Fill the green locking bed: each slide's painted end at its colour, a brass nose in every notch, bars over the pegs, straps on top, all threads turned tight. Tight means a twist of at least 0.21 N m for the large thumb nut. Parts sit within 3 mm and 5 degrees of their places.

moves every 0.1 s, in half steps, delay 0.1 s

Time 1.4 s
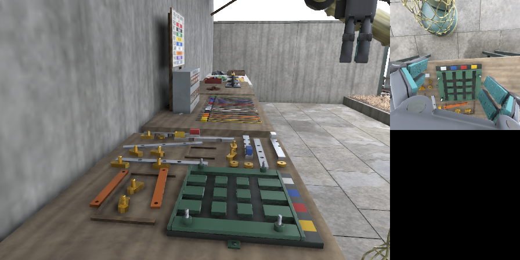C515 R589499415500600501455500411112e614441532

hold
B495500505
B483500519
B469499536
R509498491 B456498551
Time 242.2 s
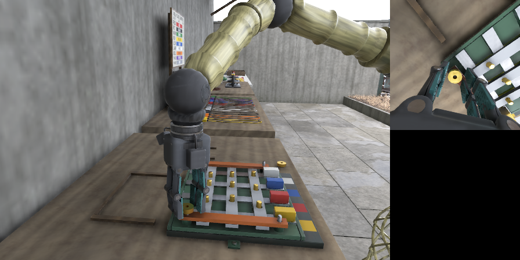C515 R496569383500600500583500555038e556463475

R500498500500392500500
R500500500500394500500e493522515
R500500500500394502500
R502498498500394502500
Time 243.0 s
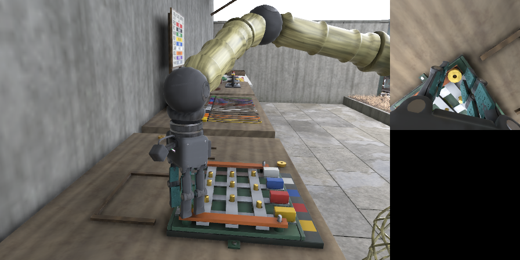C515 R496569383500600500442500582038e552475483

R500500500500398500500
R500500500500398500500
R500500500500398500500
R502502500500398500500
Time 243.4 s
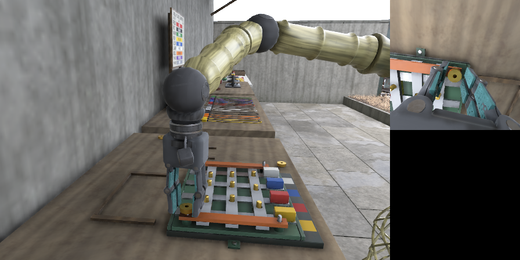C515 R496568383500600500402500518038e551480485

R502500498500398500500
R500498500500398500500
R500500500500398500500
R500502500498398500500
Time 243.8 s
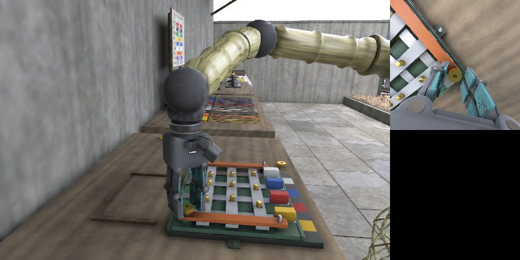C515 R496568383501600500417501444038e550484486

R502500500498398500500
R500498500500398502500
R500500500500398502500
R502500500500398500500
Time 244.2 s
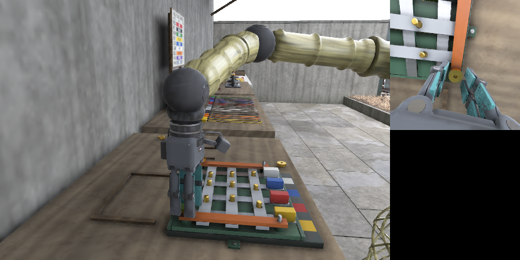C515 R496568383500600500480500402038e550487488

R500500500500398500500
R500498498500398502500
R502500500500400502500e496524504
R502500500500432500500
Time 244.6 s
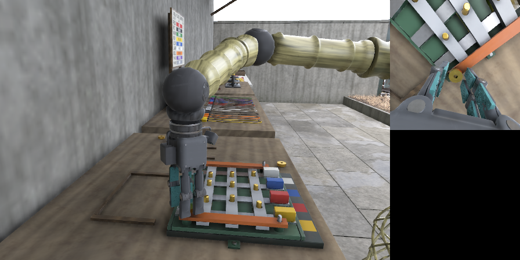C515 R496568383500600500561500421038e549491489

R500502500500474500500
hold
R502498498500500500500
R500498500
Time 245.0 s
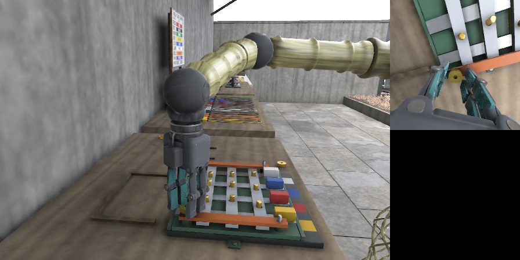C515 R496569383500600500577500436038e549492489

R500500500500500500462
R500500500500508500500
R500500500500522500500
R500500500500552500500
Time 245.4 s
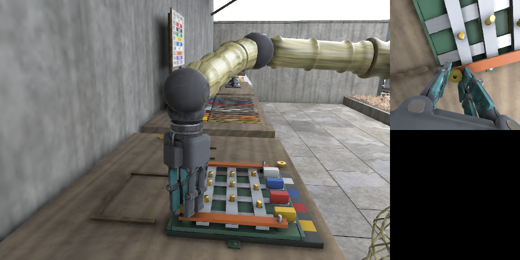C515 R497569383500600500575500434025e549492489

R500500500500584500500
R500500500500600500500e505452486
R500500500500602500500e506440479
R500500500502604500500
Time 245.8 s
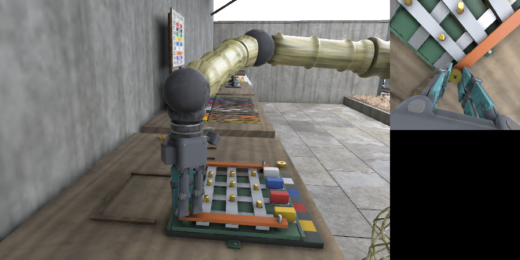C515 R496569383500600500530500404025e550488488

R500500500502604498500
R500500502500602498500
R500498500500602500500
R500498500502604500500
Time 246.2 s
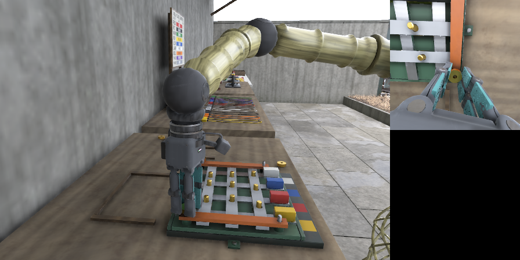C515 R496569383500600500454500411025e551482486

R500498500500604500500
R500498500500602500500
R500498500502602500500
R500498500500604500500e507470487
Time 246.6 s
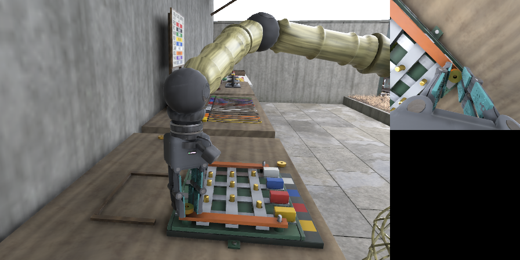C515 R496569383500600500405500469025e551478484

R500498500500604498500
R500498500500604498500
R500498500500604500500
R500498500500602500500
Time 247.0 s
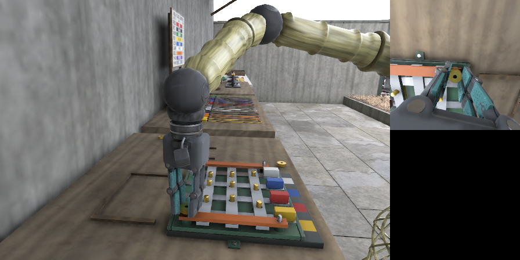C515 R496569383500600500411500545025e553473482

R500498500500602498500
R500498500500606498500
R500498500500608500500e512466479
R500498500502608500500
